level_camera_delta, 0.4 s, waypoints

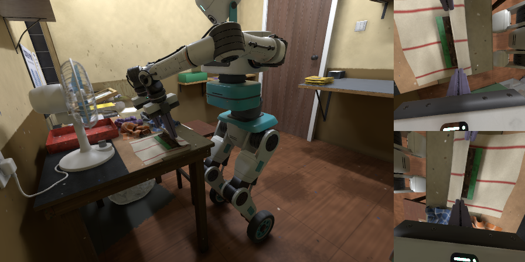R -213 313 877, 21 97 13, -82 25 -52, 2. L -118 312 727, 21 97 14, 82 -25 51, 2. Base. Camera 1134, -2 38 93, 100 6 0

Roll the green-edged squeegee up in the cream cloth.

R489527493506500491501 L489528493505500491501 B500500500
